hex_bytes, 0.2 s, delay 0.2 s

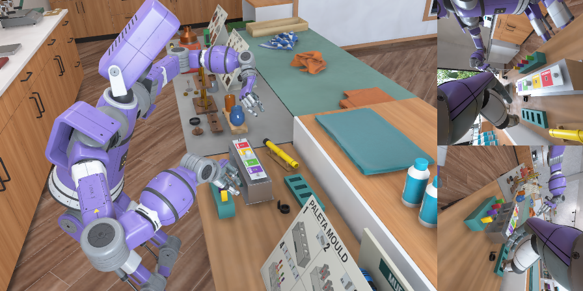R -6 721 907, 60 80 5, -8 0 100, 26, tips 15 27 124, 24 69 125, 6 67 126, -10 41 66. L 104 677 1327, 53 74 -41, 61 1 79, 16, tips 15 -25 125, 15 -69 125, 6 -43 74, -10 -40 66. Base. Camera 926, -4 53 85, 100 8 0

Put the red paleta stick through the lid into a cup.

857A3685179D81E770C8A8007FD8018007E98008007F88008007F48047999E87756E68276B6D51800800800800800800800800800800800800800800800
